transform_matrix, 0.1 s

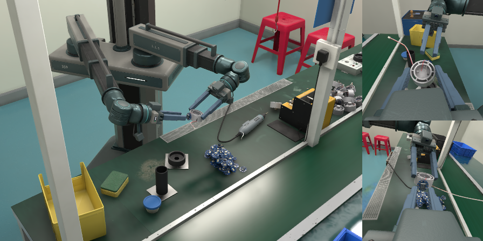R 472 471 218, -70 62 -36, 63 77 11, 22. L 419 521 213, 80 -47 -38, -46 -88 10, 51. Camera 1635 856 1027, -79 -26 -56, -32 95 1
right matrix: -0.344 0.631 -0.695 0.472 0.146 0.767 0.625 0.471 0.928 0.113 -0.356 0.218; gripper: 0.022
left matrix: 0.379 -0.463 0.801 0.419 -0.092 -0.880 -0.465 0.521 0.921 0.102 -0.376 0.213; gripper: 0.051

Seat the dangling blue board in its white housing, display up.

right matrix: -0.352 0.604 -0.715 0.464 0.160 0.792 0.590 0.480 0.922 0.093 -0.375 0.213
left matrix: 0.379 -0.463 0.801 0.419 -0.092 -0.880 -0.466 0.521 0.921 0.103 -0.376 0.213; gripper: 0.041
